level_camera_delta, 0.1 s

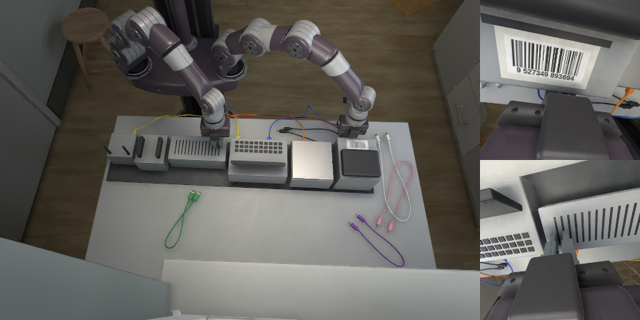R -100 1044 531, 1 99 -14, -100 1 5, 13. L 371 1092 560, -2 99 -17, -100 -1 6, 10. Base. Camera 1139, -2 91 41, 100 2 0

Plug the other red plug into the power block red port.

R498515503502501500501 L501500498499499500510
